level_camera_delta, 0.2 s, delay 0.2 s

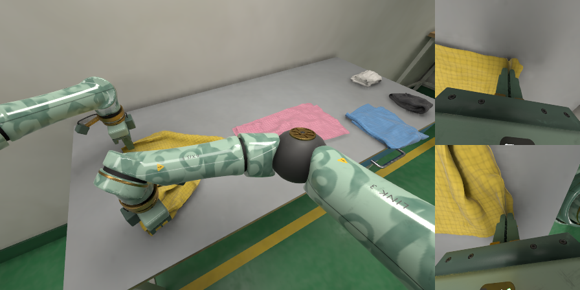R -151 459 158, 0 100 -2, 69 -1 -72, 2. L -305 460 413, 0 100 3, -44 -3 90, 2. Base. Head 0 48. Camera 622, 0 74 67, 100 0 0

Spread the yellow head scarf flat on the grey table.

R503479498502516496498 L507480503504497497498 B500500500 E500500
